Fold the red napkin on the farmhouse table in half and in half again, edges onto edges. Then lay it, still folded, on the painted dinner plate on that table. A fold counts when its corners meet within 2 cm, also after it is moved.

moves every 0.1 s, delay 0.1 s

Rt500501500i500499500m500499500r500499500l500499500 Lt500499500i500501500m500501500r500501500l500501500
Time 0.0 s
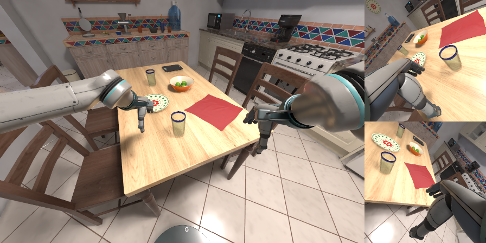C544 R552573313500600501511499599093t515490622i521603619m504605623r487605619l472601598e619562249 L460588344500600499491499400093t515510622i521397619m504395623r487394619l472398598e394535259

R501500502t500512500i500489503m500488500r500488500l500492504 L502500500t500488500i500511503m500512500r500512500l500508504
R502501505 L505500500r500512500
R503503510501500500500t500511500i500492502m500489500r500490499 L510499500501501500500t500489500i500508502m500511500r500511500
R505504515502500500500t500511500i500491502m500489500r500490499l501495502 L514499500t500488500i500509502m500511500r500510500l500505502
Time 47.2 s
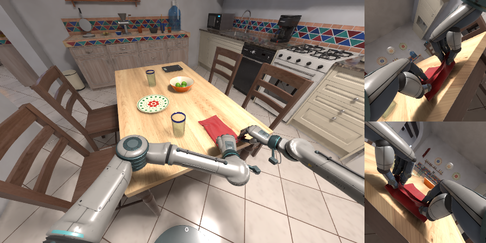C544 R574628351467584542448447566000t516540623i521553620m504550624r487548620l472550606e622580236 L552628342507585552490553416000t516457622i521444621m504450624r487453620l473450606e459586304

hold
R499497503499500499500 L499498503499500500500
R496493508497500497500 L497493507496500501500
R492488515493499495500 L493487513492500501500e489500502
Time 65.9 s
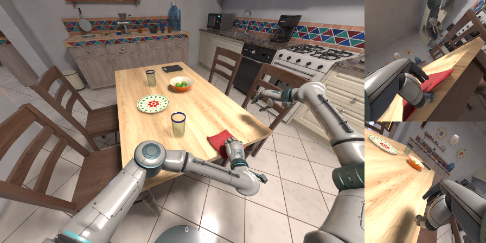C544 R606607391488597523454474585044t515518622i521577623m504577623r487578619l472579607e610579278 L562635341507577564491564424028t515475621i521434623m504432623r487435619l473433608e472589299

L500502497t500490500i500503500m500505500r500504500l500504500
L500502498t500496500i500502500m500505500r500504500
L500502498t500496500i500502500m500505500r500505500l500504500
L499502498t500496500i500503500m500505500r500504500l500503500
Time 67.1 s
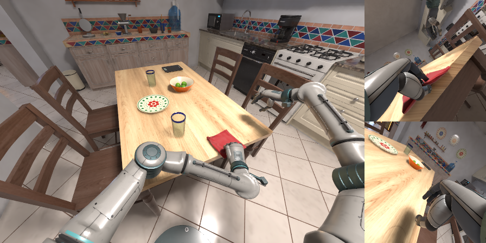C544 R606607391487597523454474585044t515518622i521577623m504577623r487578619l472579607e610579278 L562635339507578562491563422001t516461623i521441622m504449623r487451620l473446607e472590300

L495489512495500501500t499498499l500499500
L493486516494500501500i500498501m500502500
L493487517494500501500i500499500l500495501
L494490513495500501500i500502499l500494501
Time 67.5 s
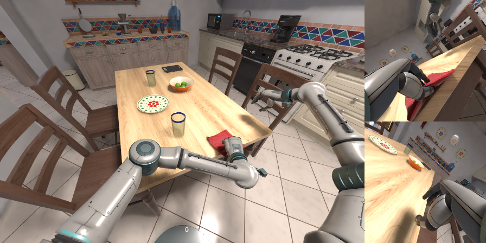C544 R606607391487597523454474585044t515518622i521577623m504577623r487578619l472579607e610579278 L559631345506583555491555417000t516463623i521443622m504452623r487452620l472444607e467588301

L497493506i500502500
L499496503499500500500i500497501
hold
Li500503499
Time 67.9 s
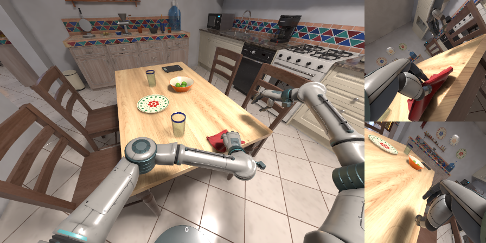C544 R606607391487597523454474585044t515518622i521577623m504577623r487578619l472579607e610579278 L559629346506585553490553416000t516462623i521442622m504452623r487452620l473439608e466587302

Li500504499
hold
Li500497501
Li500502499
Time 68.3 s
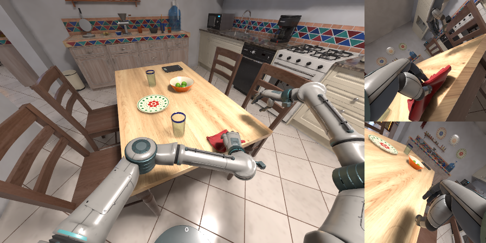C544 R606607391488597523454474585044t515518622i521577623m504577623r487578619l472579607e610579278 L559629346506585553490553416000t516462623i521444621m504452624r487452620l472439608e466587302

hold
Li500502499
Li500496501
hold
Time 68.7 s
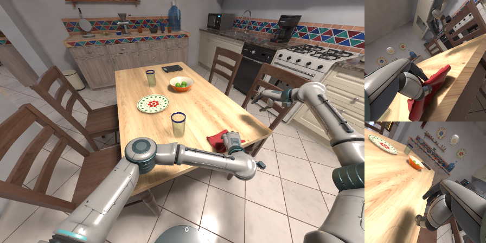C544 R606607391488597523454474585044t515518622i521577623m504577623r487578619l472579607e610579278 L559629346506585553490553416000t516462623i521443621m504451624r487452620l472439608e466587302

Li500496501
Lt500494498i500495501m500502499r500497500
Lt500489496i500499500m500504498
Lt501485494i500503499m501505497
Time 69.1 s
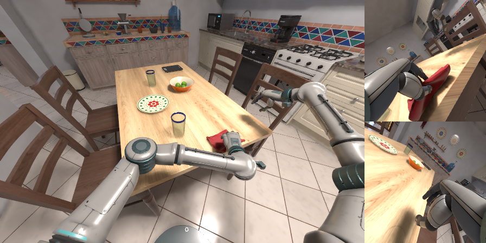C544 R606607391488597523454474585044t515518622i521577623m504577623r487578619l472579607e610579278 L559629346506585553490553416000t516459622i521438622m503451624r487450620l472439608e466587302

hold
hold
Lt499491496
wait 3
L499496503
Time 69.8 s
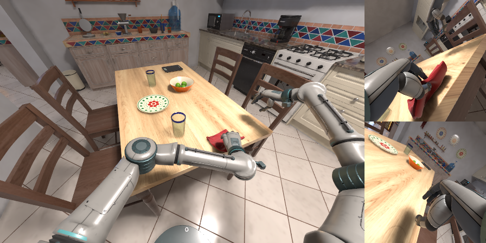C544 R606607391488597523454474585044t515518622i521577623m504577623r487578619l472579607e610579278 L559629346506585553490553416000t518456621i521440622m504450624r487449620l473439608e466587302

L497491506501500500500
L495484510503500500500
L494480512504500499500e492495503
L493477515504500499500e490494503
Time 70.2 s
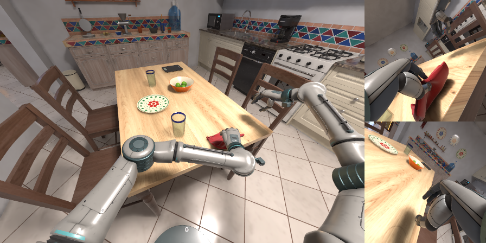C544 R606606391487597523454474585044t515518622i521577623m504577623r487578619l472579607e610579278 L557622350507583556490556418000t518456621i521440622m504450624r487449620l473439608e464584303

L493476516504500500500e493494502
L493476516504500500500e492493502
L492478516504500499500e491493502
Re500502500 L490478519504500499500
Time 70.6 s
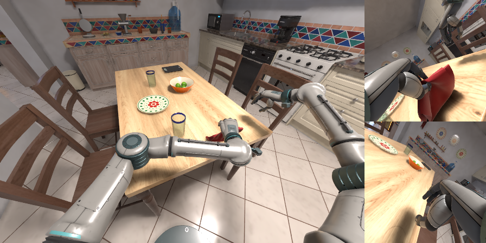C544 R606608391488597523454474585044t515518622i521577623m504577623r487578619l472579607e610580278 L554613358507579560491561421000t518456621i521440622m504450624r487449620l473439608e460583304

L488477522505500499500
L488478522505500500500
L487477523504500500500
L487478522504500499500
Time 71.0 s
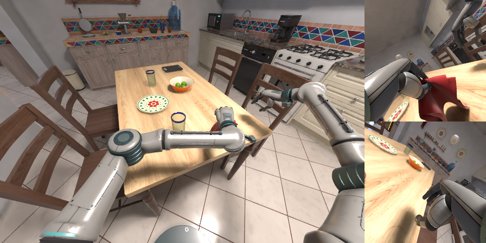C544 R606607391487597523454474585044t515518622i521577623m504577623r487578619l472580607e610579278 L548602367507575565491566425000t518456621i521440622m504450624r487449620l473439608e455580305

L487480522504500499500
L490485517503500500500
L493490512502500500500
L497494505
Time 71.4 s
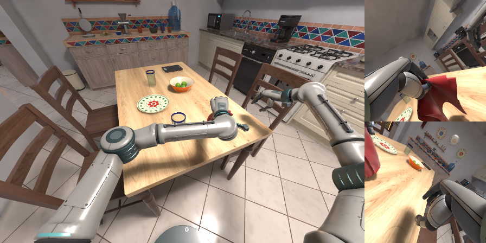C544 R606607391487597523454474585044t515518622i521577623m504577623r487578619l472580607e610580278 L544595375508572569491569428000t518456621i521440622m504450624r487449620l473439608e452578305

hold
L500500500
hold
hold
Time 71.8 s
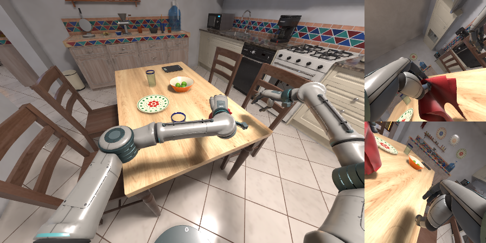C544 R606607391487597523454474585044t515518622i521577623m504577623r487578619l472580607e610580278 L544595376508572569491569428000t518456621i521440622m504450624r487449620l473439608e451578305

hold
hold
hold
hold
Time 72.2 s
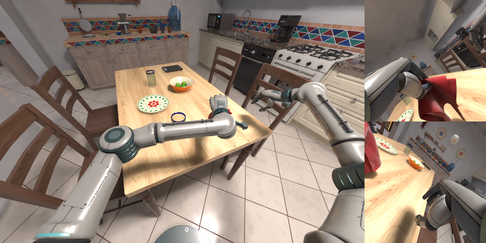C544 R606607391487597523454474585044t515518622i521577623m504577623r487578619l472580607e610580278 L544595376508572569491569428000t518456621i521440622m504450624r487449620l473439608e451578305

hold
hold
hold
hold
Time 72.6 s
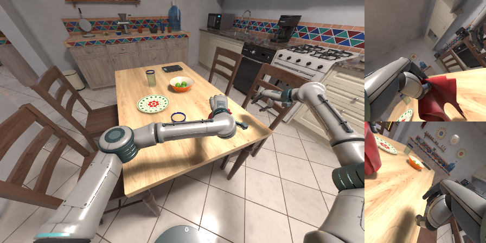C544 R606607391487597523454474585044t515518622i521577623m504577623r487578619l472580607e610580278 L544595376508572569491569428000t518456621i521440622m504450624r487449620l473439608e451578305

hold
hold
hold
hold
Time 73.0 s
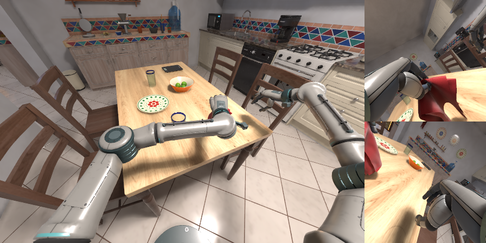C544 R606607391487597523454474585044t515518622i521577623m504577623r487578619l472580607e610580278 L544595376508572569491569428000t518456621i521440622m504450624r487449620l473439608e451578305

hold
hold
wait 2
L495498506501500500500
L488495513502499500500
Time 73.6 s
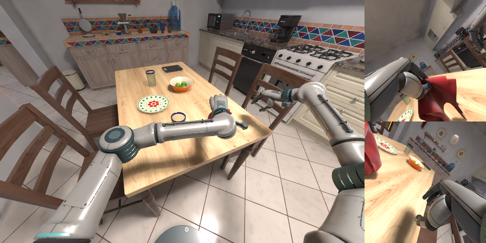C544 R606607391487597523454474585044t515518622i521577623m504577623r487578619l472580607e610580278 L543594377508572569491570429000t518456621i521440622m504450624r487449620l473439608e451578305

L480492521503499500500
L474490527505499499500e484504501
L470489532505498499500e482507500
L468488534505498500500
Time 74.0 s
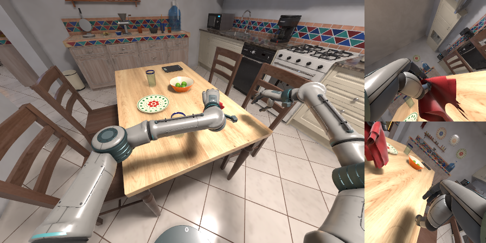C544 R606607391487597523454474585044t515518622i521577623m504577623r487578619l472580607e610579278 L532590388507568573494574433000t518455621i521440622m504450624r487449620l473439608e444579305

L469488533505498500500
L468488533506498499500
L467488533506498499500
L466490531505498500500e490504500
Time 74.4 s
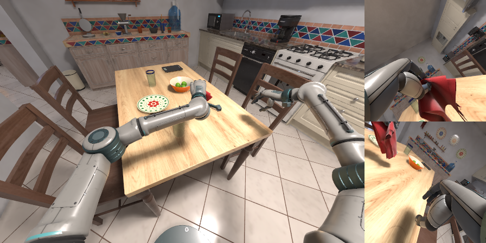C544 R606607391487597523454474585044t515518622i521577623m504577623r487578619l472580607e610579278 L518585403505561579496579439000t518455621i521440622m504450624r487449620l473439608e439579305

L463494529505498500500e487507498
L460499526505498500500e483508497
L457502524505498500500e481507496
L454504523504498499500e481507496
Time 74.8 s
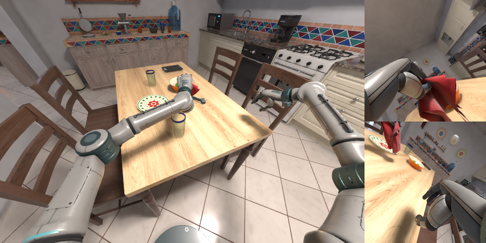C544 R606607391488597523454474585044t515518622i521577623m504577623r487578619l472580607e610579278 L501583415502556583497583444000t518455621i521440622m504450624r487449620l473439608e432582304

L453505523504499499500e482509496
L453505523504499500500e485509496
L454505523504498500500
L454504522504498500500
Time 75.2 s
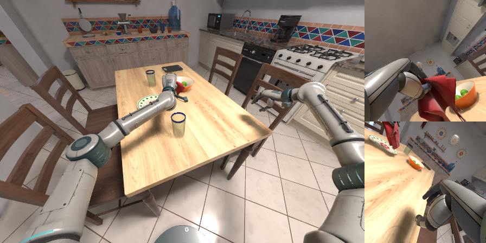C544 R606607391488597523454474585044t515518622i521577623m504577623r487578619l472580607e610580278 L480586425501551586499586449000t518455621i521440622m504450624r487449620l473439608e426585302

L454505522504498500500
L454505522504498499500
L457506521504499499500e503508501
L460507519504499500500e507510501
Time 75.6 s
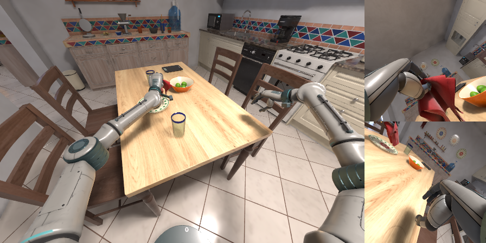C544 R606607391488597523454474585044t515518622i521577623m504577623r487578619l472580607e610580278 L461587435499546589501589454000t518455621i521440622m504450624r487449620l473439608e425587302

L466510516e510507503
L471511514e513503503
L474512512
L478513510
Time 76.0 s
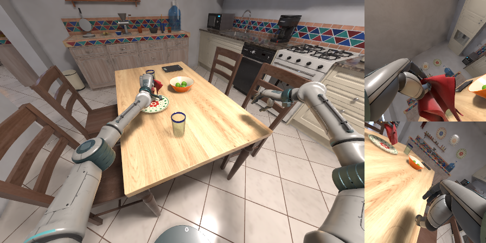C544 R606607391488597523454474585044t515518622i521577623m504577623r487578619l472580607e610579278 L448591441498544590501590456000t518455621i521440622m504450624r487449620l473439608e428589303

L483512508
L489507505
L495501502
hold
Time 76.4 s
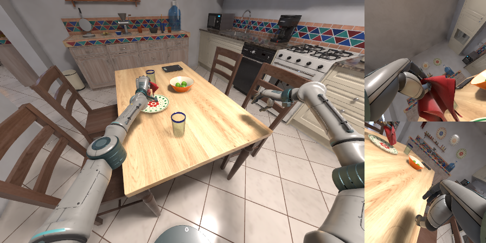C544 R606607391488597523454474585044t515518622i521577623m504577623r487578619l472580607e610579278 L441595443498544590500590456000t518455621i521440622m504450624r487449620l473439608e439588304

hold
hold
hold
hold
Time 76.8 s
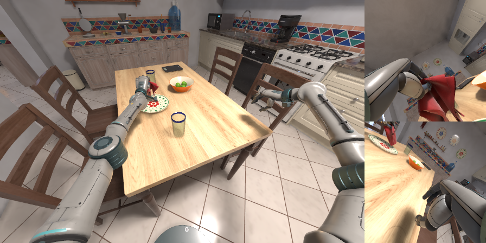C544 R606607391488597523454474585044t515518622i521577623m504577623r487578619l472580607e610579278 L441595443498544590501590456000t518455621i521440622m504450624r487449620l473439608e439587305

hold
hold
hold
hold
